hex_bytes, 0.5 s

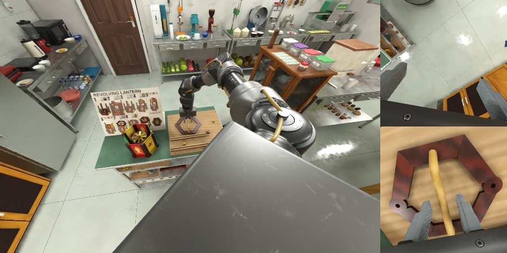R -15 695 611, 1 100 0, 100 -1 8, 38. L -595 249 -105, 0 100 0, -65 0 -76, 110. Base. Head -49 51. Camera 747, 0 78 63, 100 0 0

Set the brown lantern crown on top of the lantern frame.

8008008007FF7FD81CFFB800800800800800800000800800800800800
